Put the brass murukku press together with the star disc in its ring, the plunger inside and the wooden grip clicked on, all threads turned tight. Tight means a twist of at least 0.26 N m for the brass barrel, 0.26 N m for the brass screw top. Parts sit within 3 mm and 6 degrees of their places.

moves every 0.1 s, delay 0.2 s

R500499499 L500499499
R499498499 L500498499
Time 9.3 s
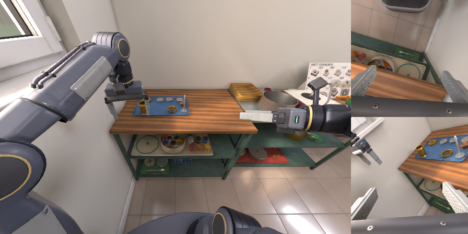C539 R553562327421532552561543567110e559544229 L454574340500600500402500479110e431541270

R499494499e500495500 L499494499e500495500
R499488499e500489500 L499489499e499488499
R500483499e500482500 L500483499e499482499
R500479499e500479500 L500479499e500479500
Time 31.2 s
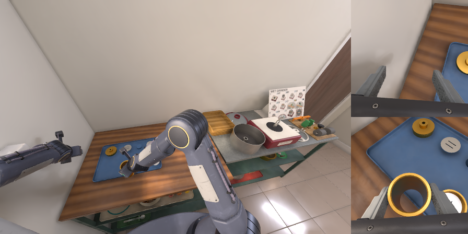C540 R429664335444575535553500585066e506555302 L353644342453577544585525547078e398550258

R522497498500510500500
R511497499
hold
R501499499
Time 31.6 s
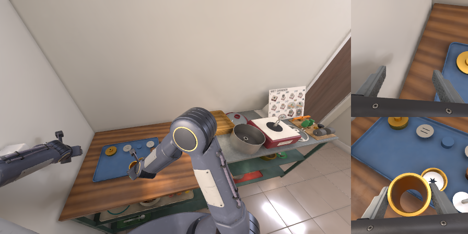C540 R440663334451575544567500574066e508552299 L353644342453577544585525547078e398550258

hold
R501498500
R500499507501501501500
R500500514
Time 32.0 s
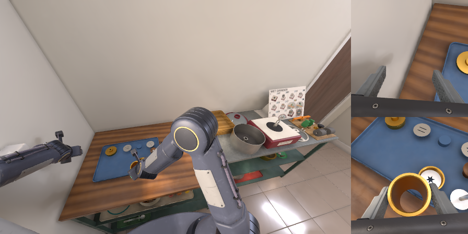C540 R440663334451575544567500574066e508552299 L353644342453577544585525547078e398550258

R500500519
R500499521
R501499522
R501499522
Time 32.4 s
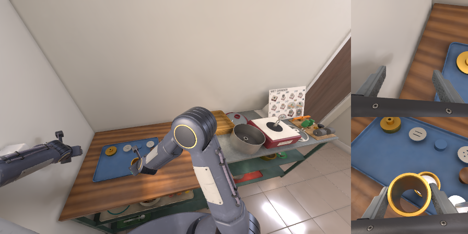C540 R439664342451575545568500574066e509554303 L353644342453577544585525547078e398550258

R500499522
R500499520
R501501514
R501503508
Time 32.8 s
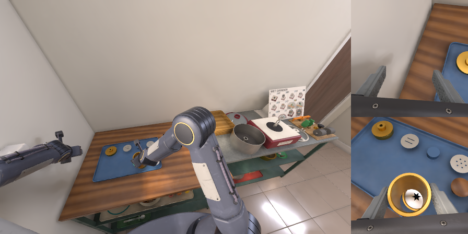C540 R439664352451575545568500574066e509556306 L353644342453577544585525547078e398550258

R501505502
R501506500
R501507499
R501506499
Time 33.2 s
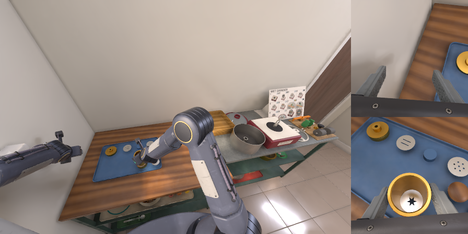C540 R439667354451575545568500574066e509559310 L353644342453577544585525547078e398550258

R502503499
hold
hold
R501500498500500500512 L508500501506491493500
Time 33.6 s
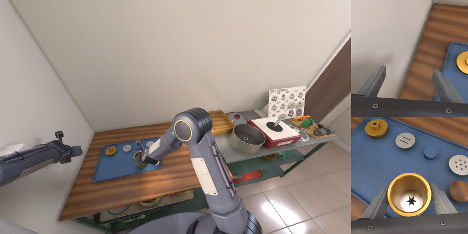C540 R439669354451574545568500573066e509560312 L353644342453577544585525547078e398550257

L516501503512481484500
L524502504516470477500
R501500499 L529503504519462472500
L530504503519458470500
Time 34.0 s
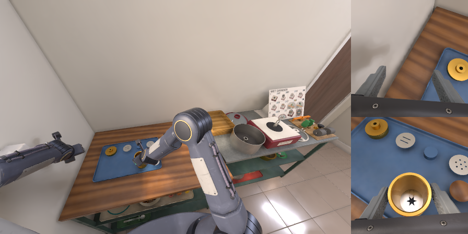C540 R439669354451574545568500574078e509561312 L358645343458579544572500569078e399550258

R502498499 L530504503518456469500e501500502
R506492495 L531504503517456469500
R510487492 L531504503515454470500
R511489491503500503500 L531503503513453471500
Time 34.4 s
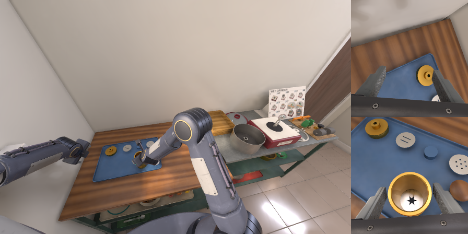C540 R440667353451574545568500574078e510559311 L373648345469585542498455589078e400549259

R510497492506500506500 L531504503512453471500
R506507496509500510500e518523533 L531504503510452472500
R501514499511500512506e510536539 L530504503508451473500
R498519500511500513500e503544539 L530504503507450474500
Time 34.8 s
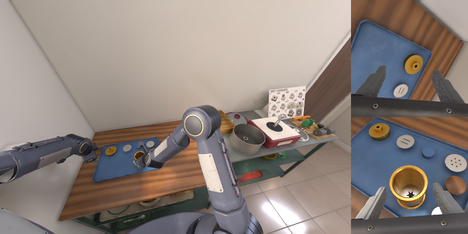C540 R443667351446566551568499573078e517562318 L384649347477590538432457560078e403549263

R497521501510499512500e498546533 L531504503506449475500
R496523502506499508500e493540523 L531503502504448476500
R495523504503500504500 L530503502503448478500
R495521505 L529503502502448479500
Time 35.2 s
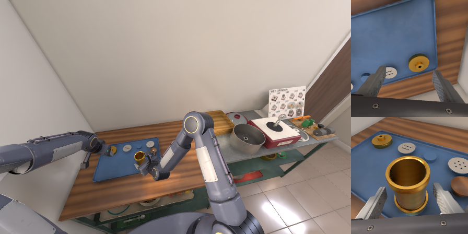C540 R441676351436550558567500574084e517580331 L397651348485594531401488490078e408548267

R496519504 L530504502501448480500
R497514503 L530504502500446481500
R499510502500500500474 L530503502499446483500
R500505502 L530503502498445485500
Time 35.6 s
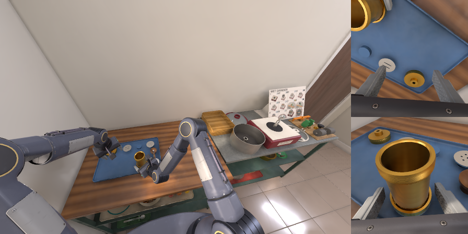C540 R439684353436549559568500574084e514589334 L409653349492597524438514423078e415548274

R500502500 L530503502497446486500
L530504502496445487500
L530504502495444489500
L529503503495444492500e527505516
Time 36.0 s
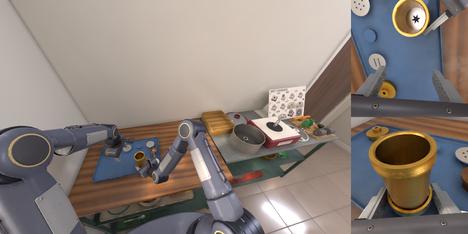C540 R439686354435549559568500574071e514590335 L422655350497599515517515403078e424548280

L529503502495445494500
L528503502495446495500
L526503502495450496500
L521502501496460498500e532507511
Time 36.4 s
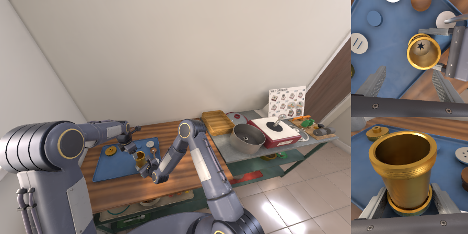C540 R439686354436549559568500574071e513590335 L434657352499600505584503446078e437550286

L513501500497473499500e531506508
L507500500498485500500
hold
L500499499500499500500
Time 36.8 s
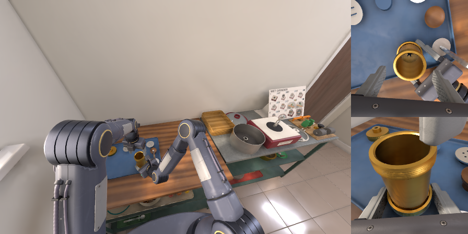C540 R439686354436549559568500574071e513590335 L440658352500600500599500487078e449552290

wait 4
L500500499
hold
hold
hold
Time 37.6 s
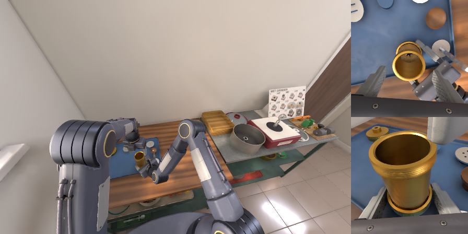C540 R439686354436549559568500574071e513590335 L440658352500600500599500488078e449552290

L500507499e505504504
L499515499e511508509
L499518499e514511510
L500516499e512510509
L500514499e508508508
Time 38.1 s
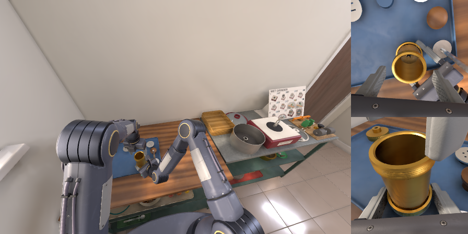C540 R439686354436549559568500574071e513590335 L440662352500600500599500488078e453555292

L500510499
L500505499
hold
hold
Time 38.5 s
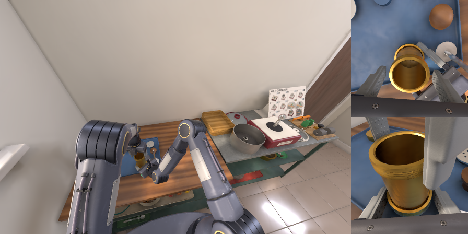C540 R439686354436549559568500574071e513590335 L440668352500600500599500488078e455557295

L500500499501500500474
hold
hold
hold
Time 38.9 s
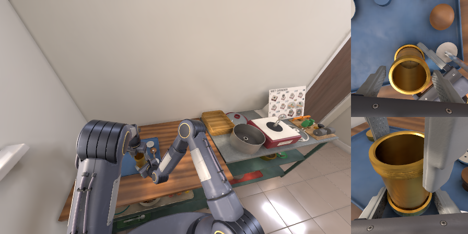C540 R439686354436549559568500574071e513590335 L440668352500600501599500488078e455557295

hold
hold
hold
hold
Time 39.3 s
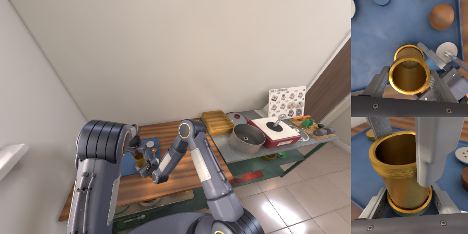C540 R439686354435548559568500574071e513590335 L440668352500600501599500488065e455557295

L500500499500524500500
L500500499500547500500
L500501499500556500500
L500501499500555500500
L500501499500556500500
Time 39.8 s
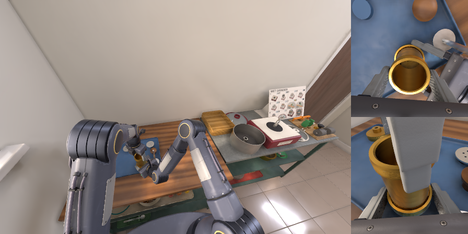C540 R439686354435549559568500574071e513590335 L440668352500600500579500438065e448556295

L501501499500556500500
L501501499500557500500
L501501499500557500500
L501501499500556500500
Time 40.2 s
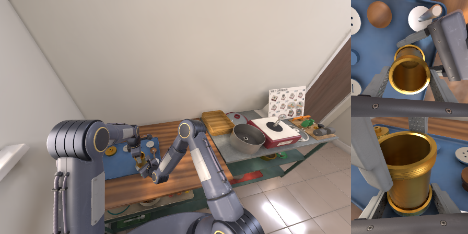C540 R439686354436549559568500574071e514590335 L440668352500600500507500400065e439556295

L501501499500557500500
L501501498500557500500
L501501498500555499500
L501501498499555499500
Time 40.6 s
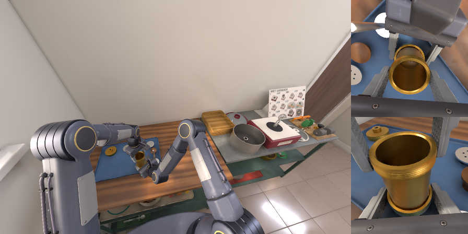C540 R439686354436549559568500574071e513590335 L440668353500600500430500429065e431557294

L501501498499557500500
L500501498500557500500
L500501498500557500500
L500501498500556500500
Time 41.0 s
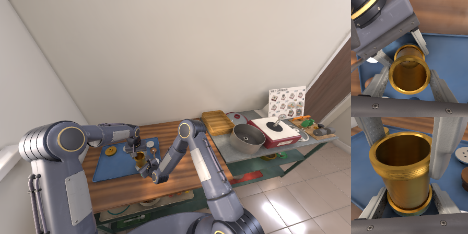C540 R439686353436549559568500574071e513590335 L440668353500600500400500504065e423559295

L500501498500556500500
L500501498500556500500
L499501498500556500500e481512502
L499501498500557500500
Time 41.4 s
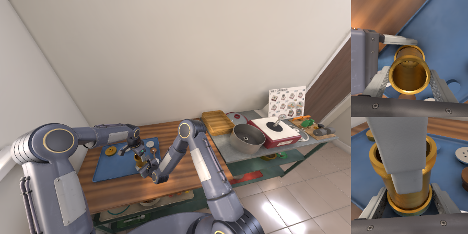C540 R439686353436549559568500574071e513590335 L440668352500600500435500576065e416562295

L499501498500557501500
L499501499500556501500
L499501499500556500500
L499501499500557500500
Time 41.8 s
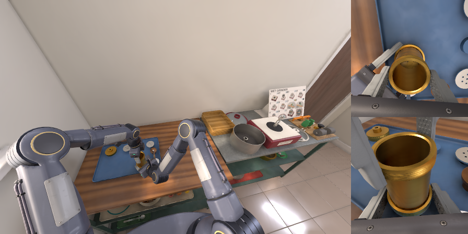C540 R439686353435549559568500574071e514590335 L440668352500600500513500599065e409566295

L499501499500556500500
L500501499500556500500
L500501499500556500500
L500501500500557500500
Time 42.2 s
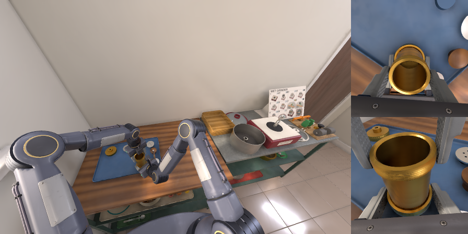C540 R439686354436549559568500574071e514590335 L440668352500600500588500548065e403570295

L500501500500553500500
L500501500501533500500
L500501500501512500500
hold
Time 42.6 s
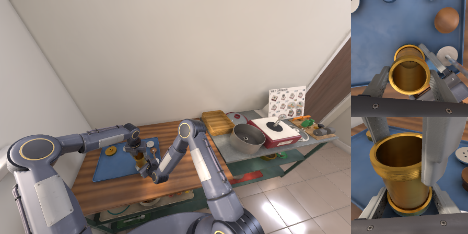C540 R439686354436549559568500574071e514590335 L440668352500600500599500490065e399574296

L500501499500500500500
L500499499
hold
hold
hold
L501499499500500500511
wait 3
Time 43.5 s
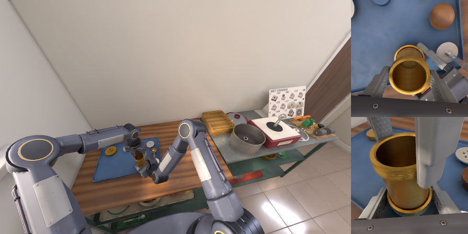C540 R439686353435549559568500574071e514590335 L440668352500600500599500487065e399574295

L500500499500498500500
L500500500500481500500
L501500500500460500500
L501500499500448500500
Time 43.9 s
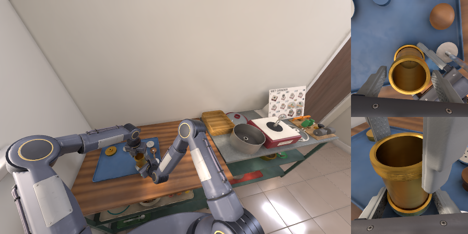C540 R439686354435549559568500574071e514590335 L440668352500600500600500492076e400573295

L500500499500445500500
L501499499500443500500
L501499499500444500500
L501499499500445500500
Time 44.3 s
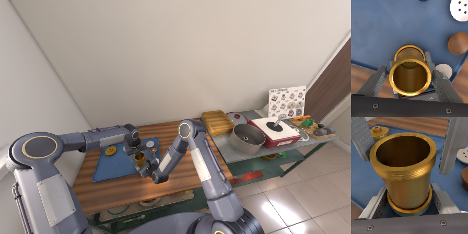C540 R439686354435549559568500574071e514590335 L440669352500600500577500563076e405569295

L500499499500444500500
L500499500500444500500
L500499499500444500500
L501499499500443500500
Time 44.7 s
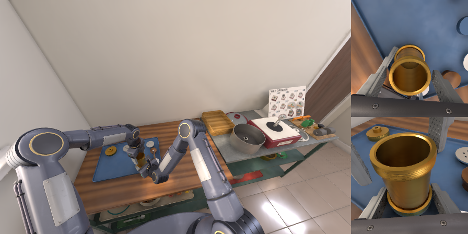C540 R439686354435549559568500574071e514590335 L440668352500600500506500600076e411564295

L501500499499445500500e513495502
L501500500500444500500
L500499499500444500500
L501499499500444500500
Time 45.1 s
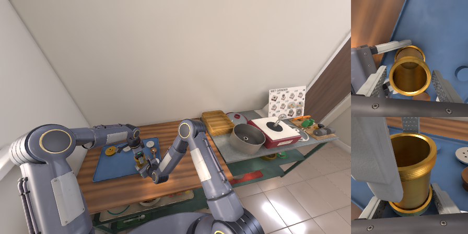C540 R439686354435549559568500574071e513590335 L440669352500600500431500572076e417561295

L500499499500444500500
L500499499500444500500
L501499499500443500500
L501500499500444500500
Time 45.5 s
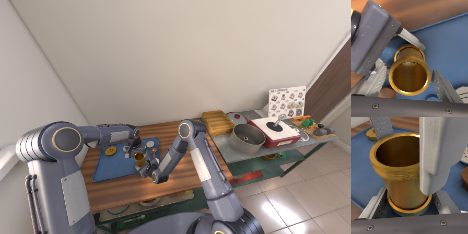C540 R439686354436549559568500574071e513590335 L440669352500600500400500497076e425558295

L500499499500445500500
L500499499500445500500
L501500499500444500500
L501500499500444500500
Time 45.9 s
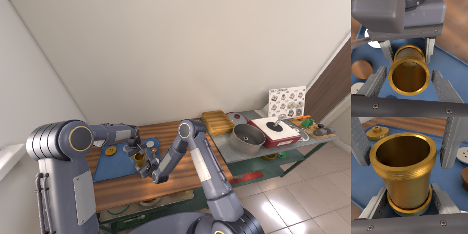C540 R439686354435549559568500574071e513590335 L440668352500600500443500418076e433557295

L500499499500444500500
L500499499500444500500e518501501
L501500499500445500500
L500499500500445500500
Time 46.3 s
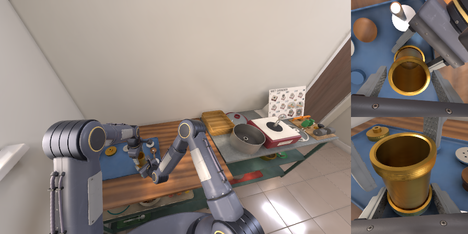C540 R439686354435549559568500574071e513590335 L440668352500600500513500401076e442556295

L500499500500445500500
L500499499500444500500
L501499499500445500500
L501500499500462500500
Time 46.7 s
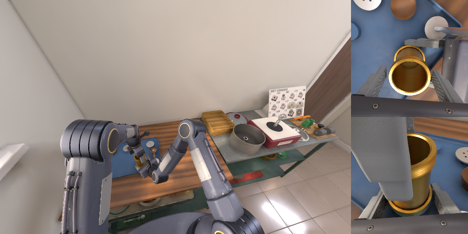C540 R439686354435549559568500574071e513590335 L440668352500600500582500442076e451557295

L500500499500481500476
L499499499500493501500
L500499499500497501500
L501499499500499500500
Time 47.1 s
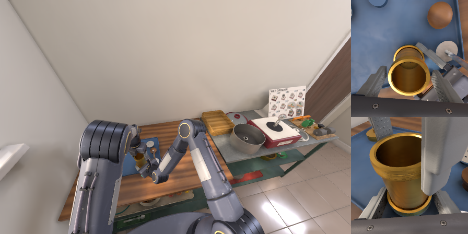C540 R439686354435549559568500574071e514590335 L440668352500600500599500487076e456558295

hold
hold
hold
hold
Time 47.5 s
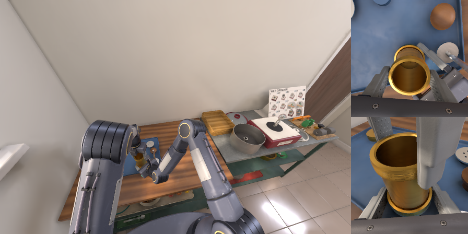C540 R439686354435548559568500574071e513590335 L440668352500600500599500488065e457558295

L500500499500523500500
L500500499500547500500
L500500499500557499500
L501500499500556499500
L501500499500556500500
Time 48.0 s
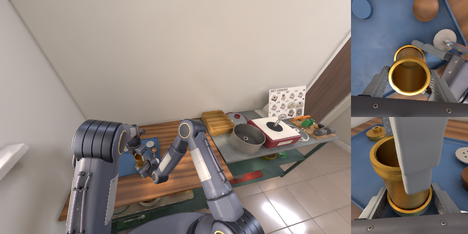C540 R439686354435549559568500574071e513590335 L440668352500600500579500438065e450557295

L501500499500556500500
L501500499500556499500
L501499499500557499500
L501499499500556500500
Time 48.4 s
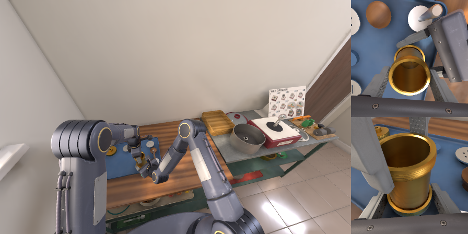C540 R439686354436549559568500574071e514590335 L440668352500600500507500400065e441556295

L501499499500557500500
L501499499500556500500
L501499499499556500500e476506502
L500499499499556500500
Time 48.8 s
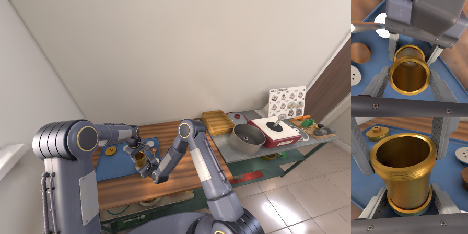C540 R439686353436549559568500574071e514590335 L440669352500600500430500429065e432557295

L500499499500557500500
L500499499500556500500
L500499499500556500500
L500499499500556500500
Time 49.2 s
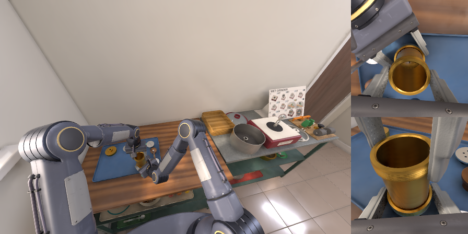C540 R439686353436549559568500574071e514590335 L440669352500600500400500504065e422559295

L500499499500556500500
L500499499500557500500
L500499499500556500500
L500499499500556500500
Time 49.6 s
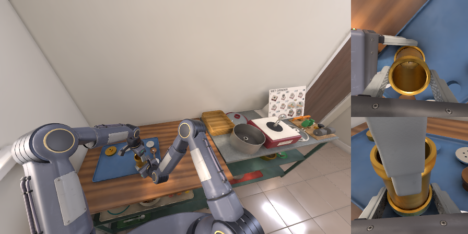C540 R439686353435549559568500574071e514590335 L440669352500600500436500577065e416562295

L500499499500556500500
L500499499500556500500
L500499499500556500500
L500499499500556500500
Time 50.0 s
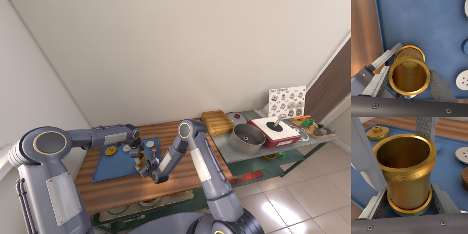C540 R439686353436549559568500574071e514590335 L440669352500600500514500599065e409566295

L500499499500557500500
L500499499500557500500
L501499499500556500500
L501499499500556500500
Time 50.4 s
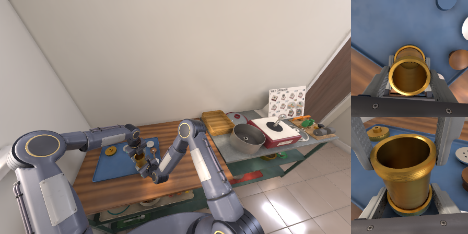C540 R439686353435549559568500574071e514590335 L440669352499600500583500556065e404570295

L501499499500553500500
L500499499500534500500
hold
hold
